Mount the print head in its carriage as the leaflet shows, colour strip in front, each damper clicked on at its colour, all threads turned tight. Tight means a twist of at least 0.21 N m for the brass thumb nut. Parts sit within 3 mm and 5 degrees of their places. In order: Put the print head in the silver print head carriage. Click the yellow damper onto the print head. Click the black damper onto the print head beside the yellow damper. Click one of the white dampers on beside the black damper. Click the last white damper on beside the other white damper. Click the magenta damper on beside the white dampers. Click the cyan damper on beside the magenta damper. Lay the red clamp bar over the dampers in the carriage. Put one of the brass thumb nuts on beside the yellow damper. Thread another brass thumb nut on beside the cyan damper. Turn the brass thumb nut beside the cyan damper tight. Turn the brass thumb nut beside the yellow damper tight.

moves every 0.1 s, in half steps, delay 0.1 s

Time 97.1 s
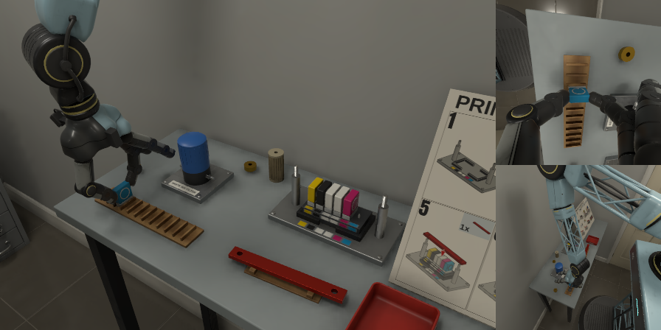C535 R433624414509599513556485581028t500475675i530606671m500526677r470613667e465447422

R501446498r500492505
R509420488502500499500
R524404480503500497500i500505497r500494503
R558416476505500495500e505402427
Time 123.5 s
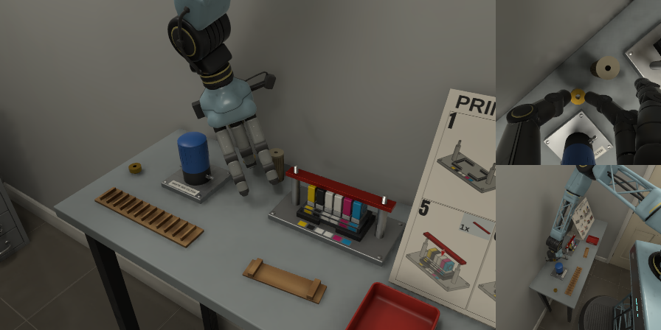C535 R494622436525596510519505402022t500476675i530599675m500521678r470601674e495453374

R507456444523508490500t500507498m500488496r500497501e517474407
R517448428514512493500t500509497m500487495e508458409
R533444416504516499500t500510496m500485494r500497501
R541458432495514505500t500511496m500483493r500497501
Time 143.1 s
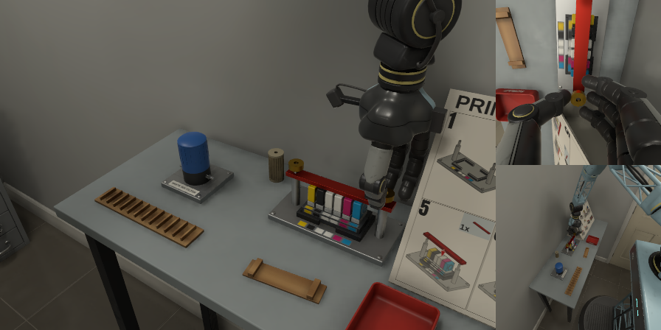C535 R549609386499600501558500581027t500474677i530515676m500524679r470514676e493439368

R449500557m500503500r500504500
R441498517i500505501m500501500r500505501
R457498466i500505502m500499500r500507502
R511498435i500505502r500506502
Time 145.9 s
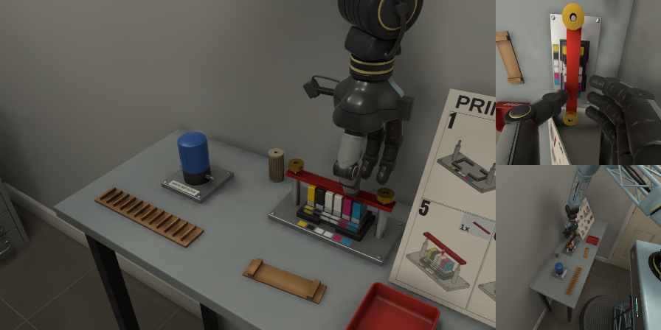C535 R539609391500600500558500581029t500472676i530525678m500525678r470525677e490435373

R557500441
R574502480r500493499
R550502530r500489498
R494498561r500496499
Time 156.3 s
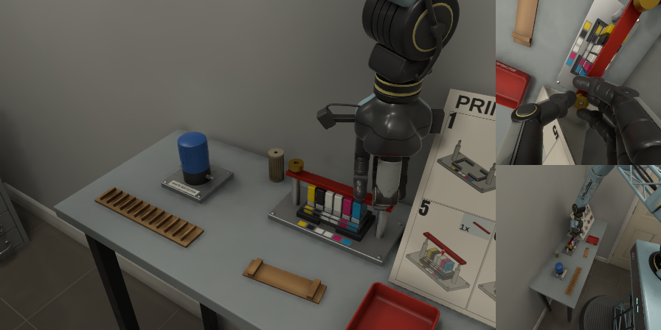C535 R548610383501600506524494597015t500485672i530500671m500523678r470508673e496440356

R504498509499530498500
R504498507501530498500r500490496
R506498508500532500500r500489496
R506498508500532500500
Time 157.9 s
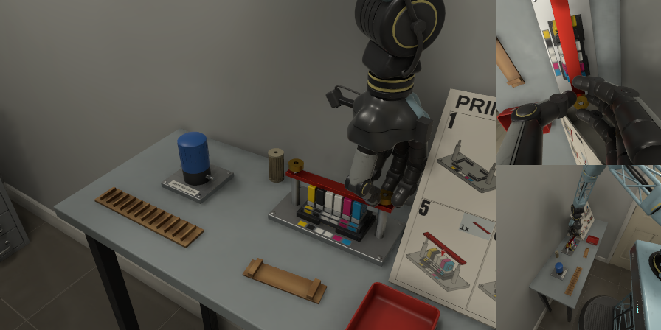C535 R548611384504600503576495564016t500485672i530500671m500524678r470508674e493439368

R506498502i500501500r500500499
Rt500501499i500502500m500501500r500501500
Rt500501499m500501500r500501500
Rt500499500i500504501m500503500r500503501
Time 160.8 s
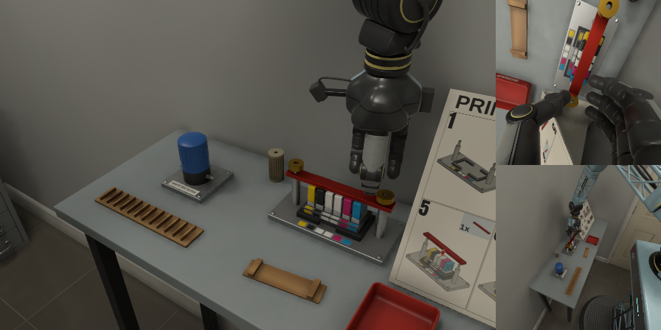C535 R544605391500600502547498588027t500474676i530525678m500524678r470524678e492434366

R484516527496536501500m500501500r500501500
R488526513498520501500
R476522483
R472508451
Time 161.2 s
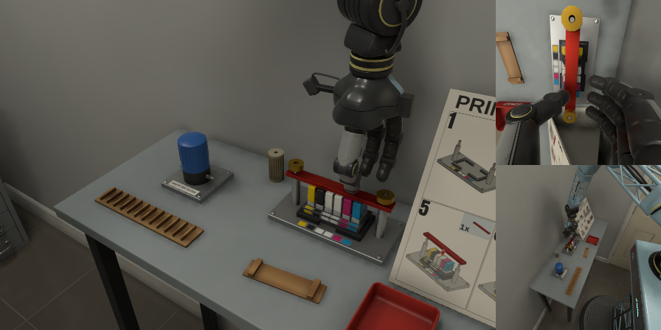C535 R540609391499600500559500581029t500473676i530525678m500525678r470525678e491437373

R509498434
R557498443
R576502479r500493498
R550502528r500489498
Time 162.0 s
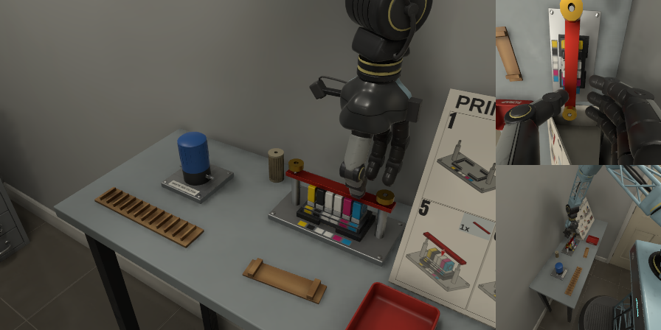C535 R541609393500600500558500581030t500472676i530525678m500525678r470525678e491437373

R510498432
R560498440
R574502480r500493499
R547504531r500490498
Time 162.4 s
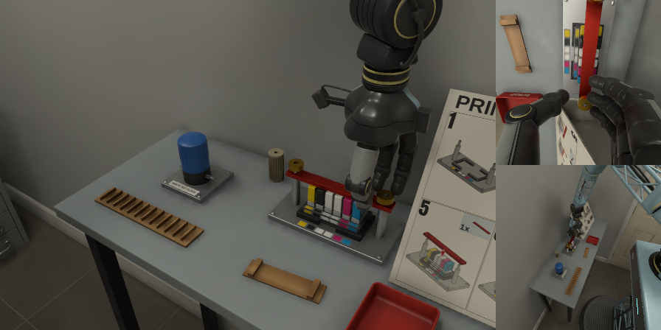C535 R550609384500600501558500582030t500472676i530525678m500526678r470526678e494438365

R492502560m500498500r500497500
R442500563
R433500519r500501500
R452500462
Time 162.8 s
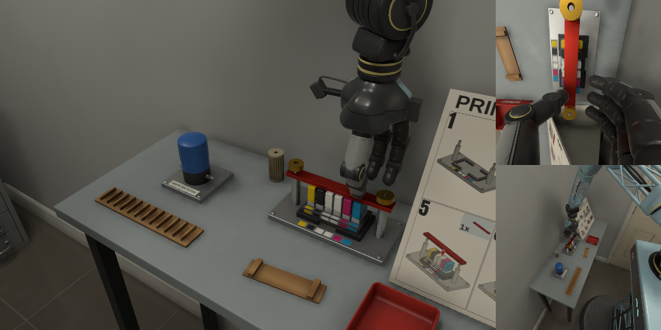C535 R541609393500600500558500581030t500472676i530525678m500525678r470525678e491437373

R510500432
R560500440
R574502479r500493499
R547504531r500490498
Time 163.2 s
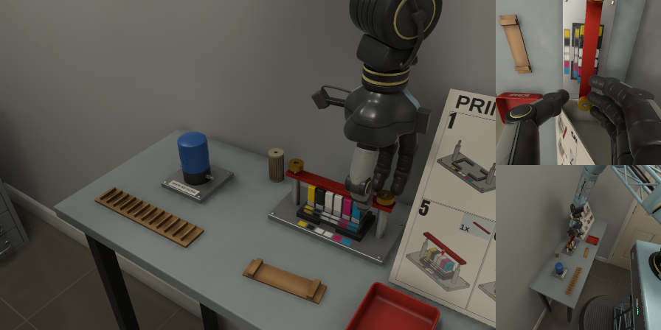C535 R548609384500600501558500582031t500472676i530525678m500527678r470528678e494438365

R492502560r500497500
R442500563
R433498519
R452500462
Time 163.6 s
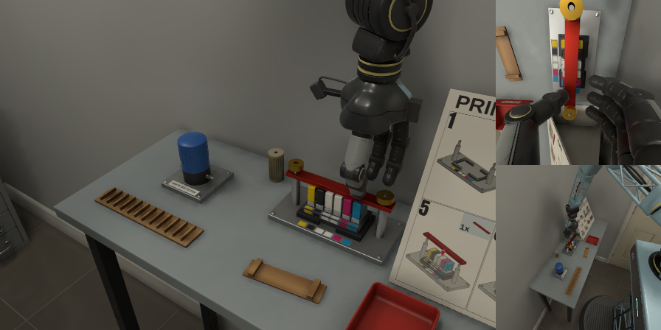C535 R541609392500600500558500581030t500472676i530525678m500525678r470525678e491437373

R509500434
R559500441
R577500477
R551504526r500490497
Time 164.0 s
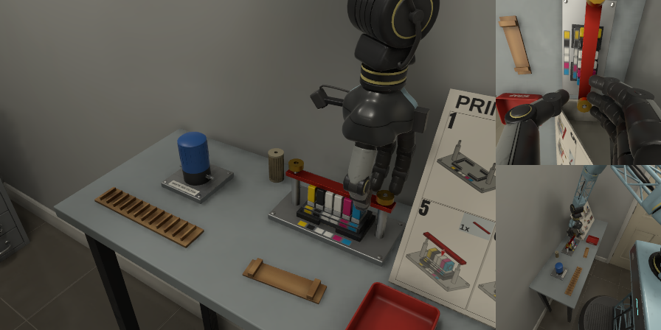C535 R549609384500600501558500582030t500472676i530525678m500526678r470526679e494439365

R494502559r500497499
R441498565
R432498521r500501500
R452500462
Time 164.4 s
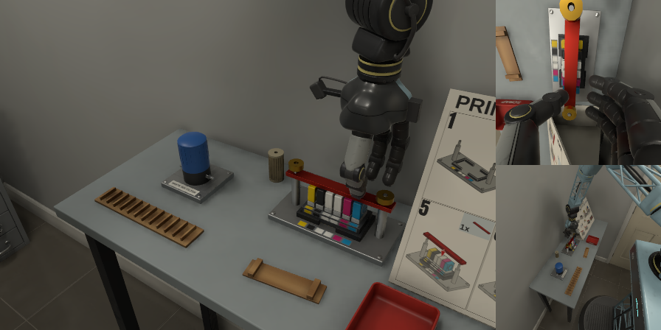C535 R541609393500600500558500581030t500472676i530525678m500525678r470524678e491437373

R510500432
R558500437500498500500
R563502465500490500500r500493499
R535506501502480501500r500490499
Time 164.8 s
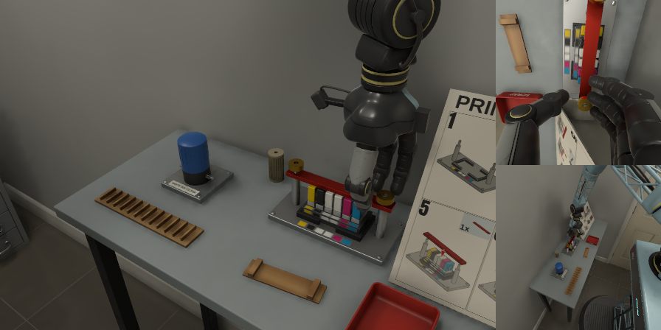C535 R547609383500600501555499584032t500472676i530525678m500528678r470528678e494438364

R517504507502472499500r500497500
R503504503502468499500m500497500
R501502498502466499500m500499500
R499502498502464499500
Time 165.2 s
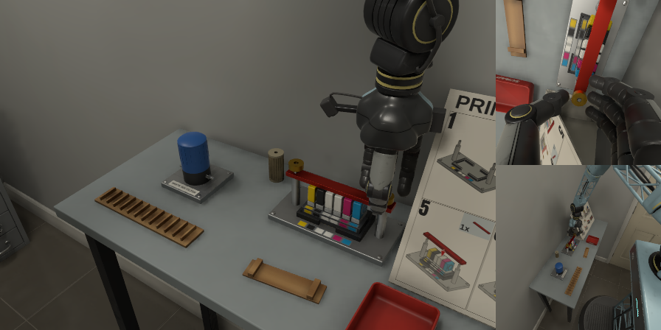C535 R549610383500600503534497594030t500472676i530525678m500525678r470524678e495440359

R498502499504464499500r500501500
R496502499504468499500
R499500498502482499500
hold
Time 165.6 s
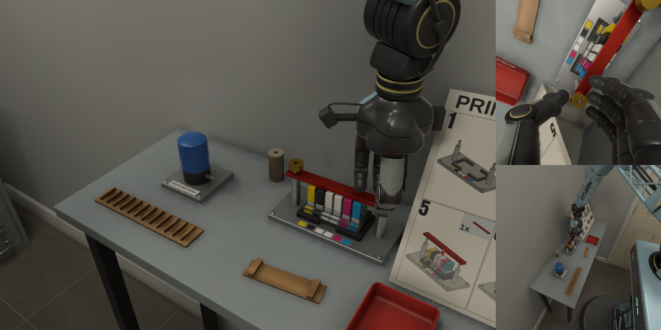C535 R549610383500600505513495599030t500472676i530525678m500525678r470525678e497440353

hold
R498500499500500500500
hold
hold
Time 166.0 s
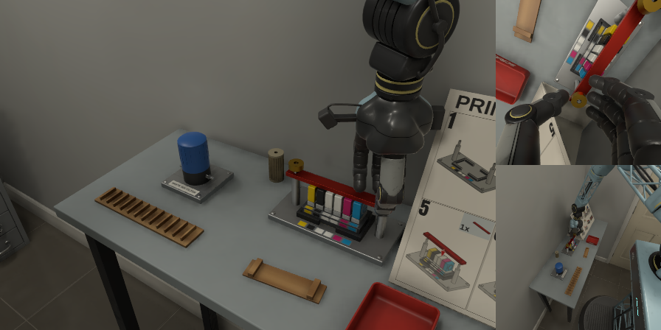C535 R548610383501600505512495599030t500472676i530525678m500525678r470525678e496440353

Rt500518496i500488497m500488497r500488497
Rt500526488i500487496m500486495r500487496
Rt500526487i500487496m500499500r500487496
Rt500525486i500489497m500488497r500489496
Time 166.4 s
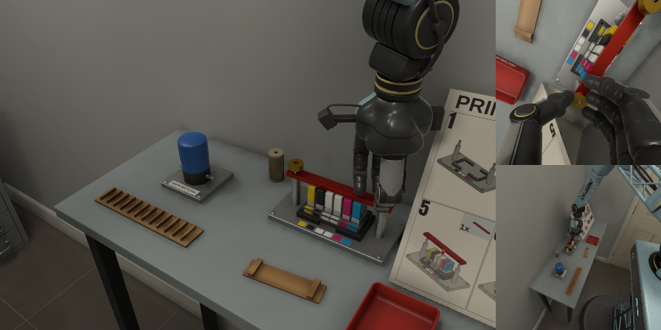C535 R548610382500600505513495599017t500485672i530512674m500525678r470512674e497440353

Rt500524485i500490497m500485495r500490497
Rt500523485i500490497r500490497
Rt500522484r500489496
Rt500522483r500489496
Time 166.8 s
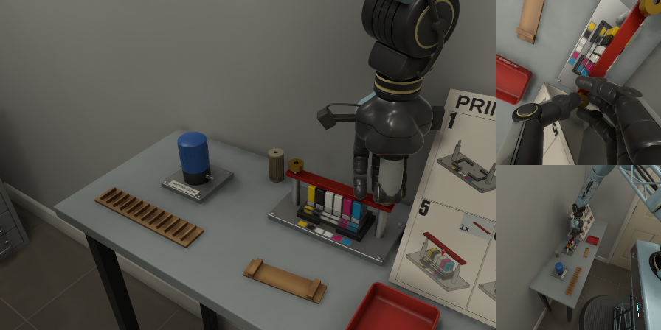C535 R548610382500600505513495599010t500492667i530501671m500525679r470507673e496440353

Rm500483494r500489495
Rr500488495
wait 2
R504502509502512501500
R504502509502526501500
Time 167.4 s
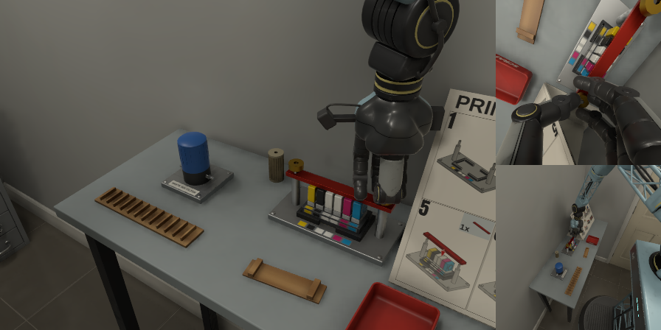C535 R548610382500600505519495598010t500493666i530501671m500526679r470500670e496440354

R503502511501530498500
R505500512501530498500r500502501
R507500512501532498500t500520486m500482494
R510502511501532498500
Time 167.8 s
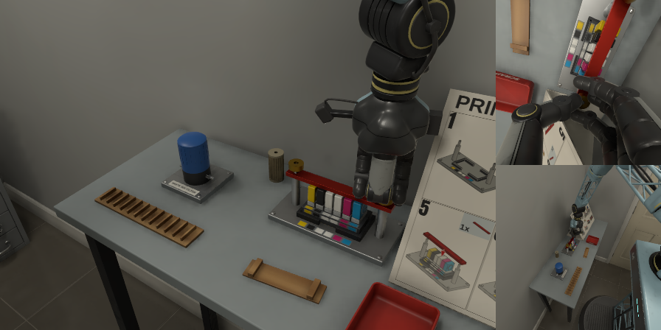C535 R547610383501600504538496592009t500494664i530501671m500526678r470498670e495439358

R509502511501532498500
R511502511502532499500
R512502509502524499500t500519487
R512502509501516498500
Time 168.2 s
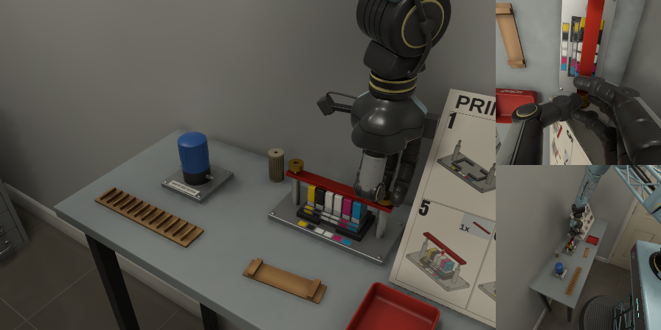C535 R547610383502600504556495583009t500494664i530501671m500526679r470499670e495439361

R512502509501514498500
R502502501500498500500
hold
hold
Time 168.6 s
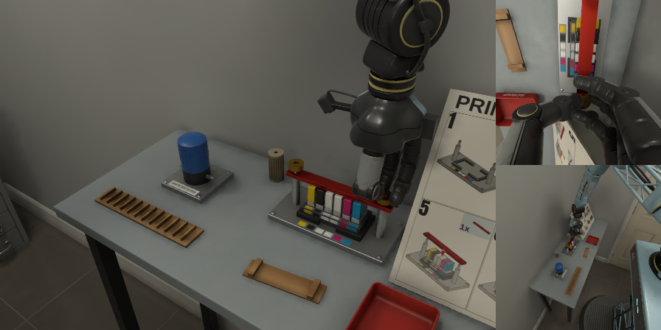C535 R547610383502600504557496582009t500495664i530501671m500527679r470499670e494438362

Rt500518486m500480494r500501501
Rt500519485r500501502
R503500503500504500500
R505500505500514500500t500519484r500502503
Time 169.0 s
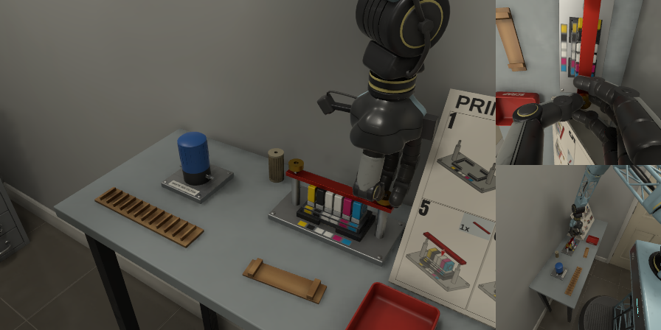C535 R547610383502600504558496582009t500495664i530501671m500527679r470499670e494438362

R505500505500522500500
hold
Rr500501499
hold
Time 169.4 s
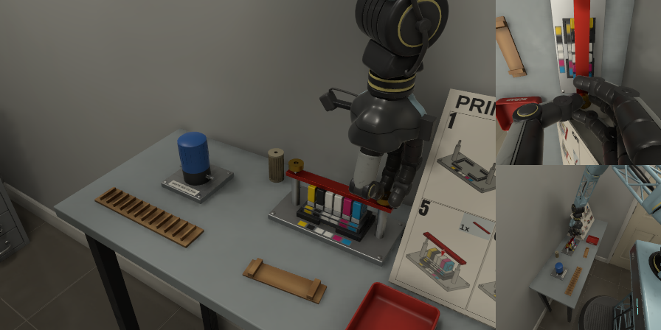C535 R547610383502600504565496576009t500496664i530501671m500527679r470500670e494438363

Rt500520483r500501498
R505500503501504498500
Rr500502501
Rr500501502
hold
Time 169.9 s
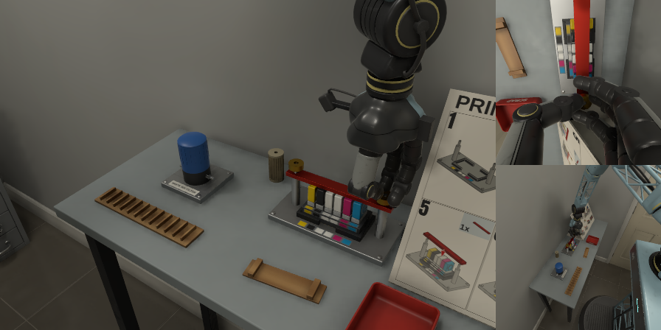C535 R546610383502600504565496575009t500496663i530501671m500528679r470500670e494438363

Rt500514489m500485496r500500501
Rt500504497m500496499r500501500
R507500504500502500500t500499500m500501500
R509500505i500501500r500502500
R511500505i500502500m500501500r500502500
R511500505t500501499m500501500r500503500
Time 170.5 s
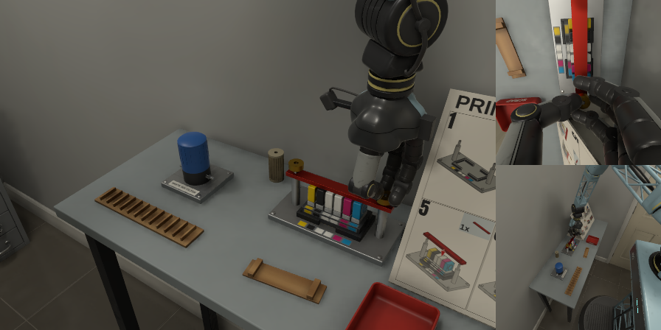C535 R547610384502600504566496575013t500492664i530501671m500529679r470500669e494439364

R513500506t500499500i500504501m500502500r500505501
R512498503r500504501
R510494503m500500499
R506484500t500503498m500498500
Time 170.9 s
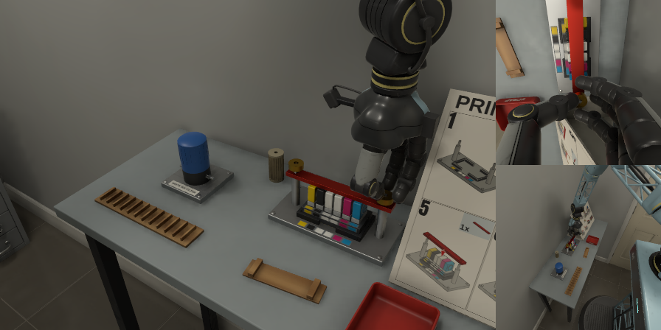C535 R548609384502600504566496575019t500488666i530505671m500530679r470505670e494438364

R501474504t500505497i500501500
R488466513t500502499i500503501m500497500r500503501
R470466527500498500500t500492506i500511504m500497500r500512505
R448476546499496502500t500487509i500516505r500515506
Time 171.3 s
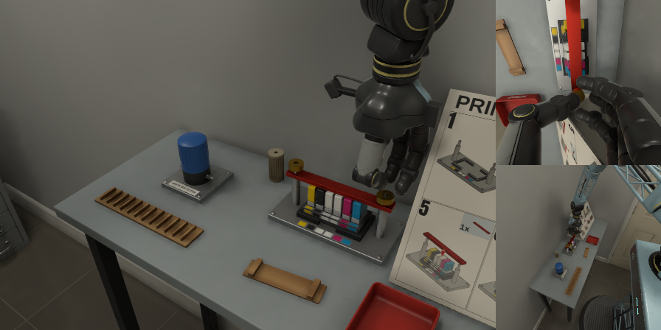C535 R546603387502600504566496575015t500489666i530509673m500527679r470509672e491432365

R434488561498494501500t500486509i500515505r500514506
R424498567498494501500t500490506m500499499r500509503
R424502568498494501500t500493503i500505501
R424504568498494501500t500496502r500503501
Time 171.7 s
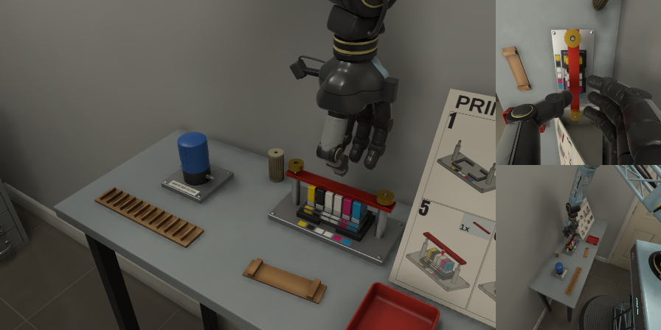C535 R533601399502600503563497578026t500477674i530523678m500526678r470522677e485427378

R424508568496492501500t500497501i500502500
R424512567497494503500
R432518560498496501500r500501500
R454528539
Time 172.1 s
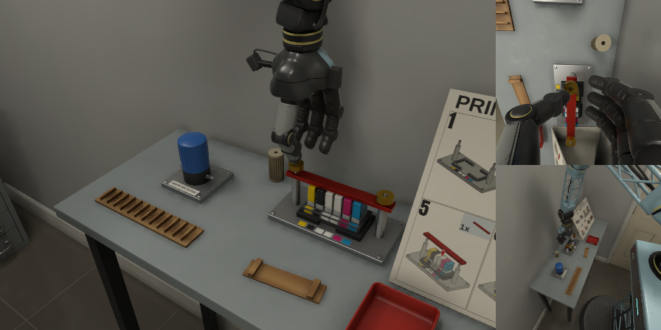C535 R515604414501600500559499581029t500474675i530525678m500525678r470524678e478427393

R471532517500498500500
R472522480
R474506451
R512498441
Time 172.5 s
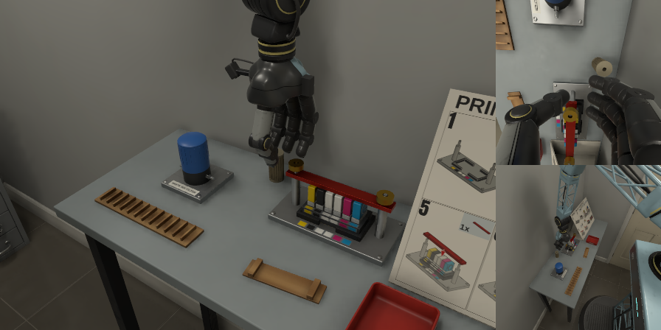C535 R509609413501600500558499581029t500473675i530525678m500525678r470525678e478429394

R555500440
R580502435r500492498
R579500445499502502500m500495499
R565498491r500499500
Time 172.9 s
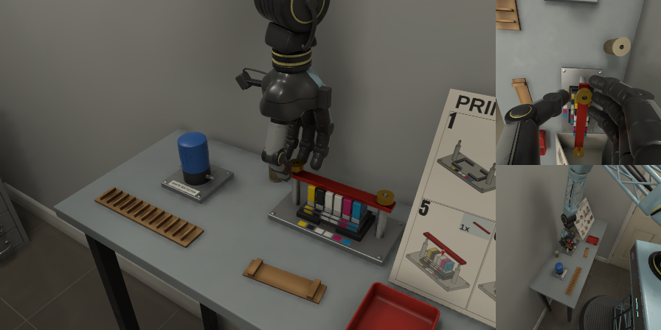C535 R522609401500600501558499581031t500473675i530531679m500527678r470525678e485431382

R541500534i500493499
R488502559
R442500561i500499500
R422498558
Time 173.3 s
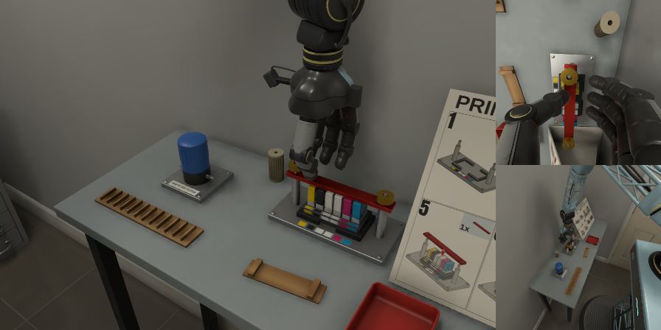C535 R524609408500600500559500581030t500472676i530525678m500525678r470525678e483432388

R415500562
R434500522t500509498
R459502466t500504499
R513498435t500501500
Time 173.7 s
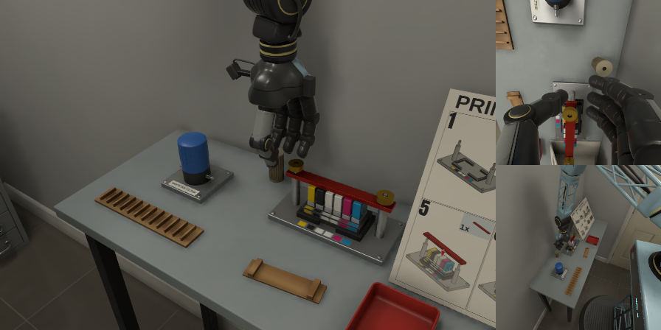C535 R508609414501600500558500581029t500473676i530525678m500525678r470525678e478429394

R559498435
R579502436r500492498
R579502445
R566500487m500493499r500499500
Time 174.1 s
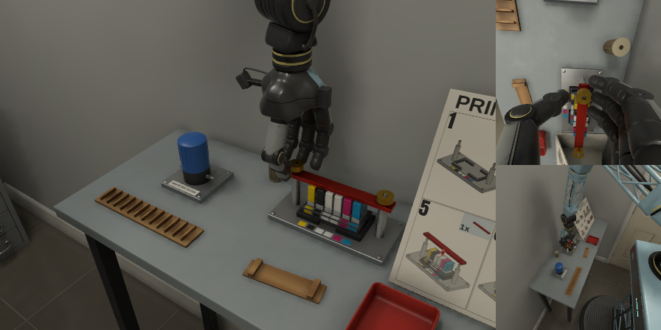C535 R520609402500600501558499581032t500473676i530529679m500528678r470525678e485431382

R542500530i500494499m500498500
R488500559
R442500563i500499500m500501500
R422498558
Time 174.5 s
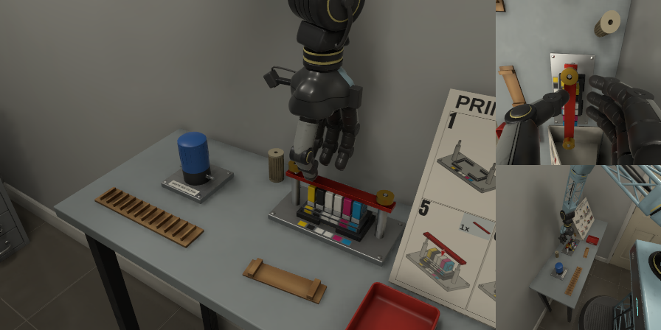C535 R522609408500600500559500581034t500468677i530525678m500525678r470525678e483432388

R417498561
R435500520t500509498
R460502464t500504499
R513500435
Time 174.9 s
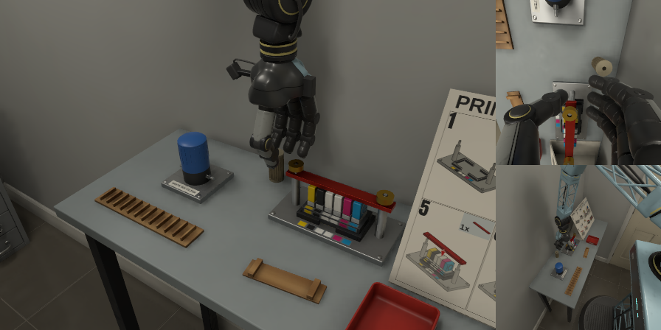C535 R508609414501600500558500581030t500472676i530525678m500525678r470525678e478429394

R559498435
R579502436r500492498
R579500445m500495499
R563500488m500493499r500499500
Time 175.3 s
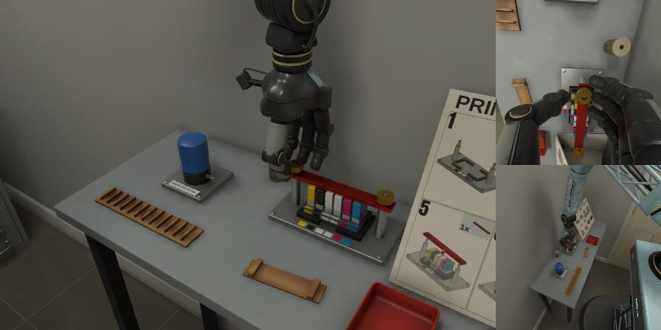C535 R520609402500600501558499581032t500473676i530529679m500528679r470525678e485431382

R541500532
R490502559i500497499m500499500
R444500562
R422498558m500501500
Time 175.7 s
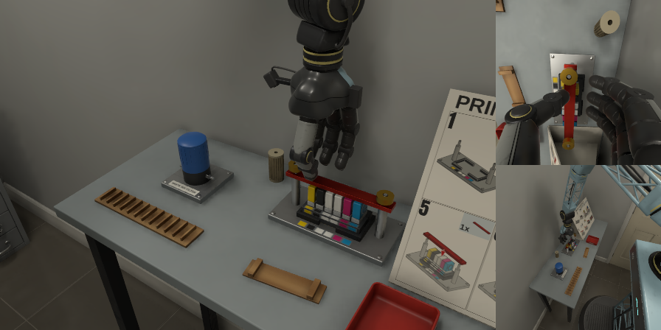C535 R524609408500600500559500581030t500472676i530525678m500524678r470525678e483432387

R413500561
R432500521t500509498
R460502464t500504499
R513498435t500501500
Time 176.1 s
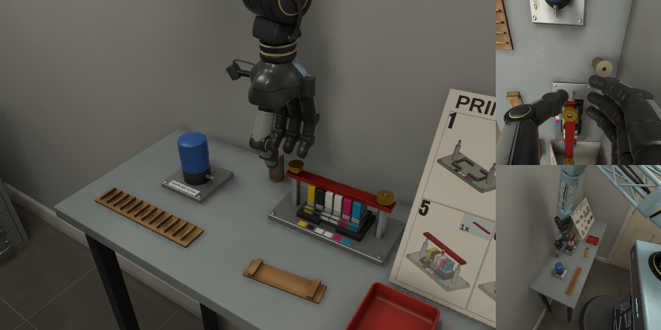C535 R508609414501600500558500581029t500473676i530525678m500525678r470525678e478429394

R559498435
R579502436r500492498
R578502442m500496499
R555500473m500493498r500499499
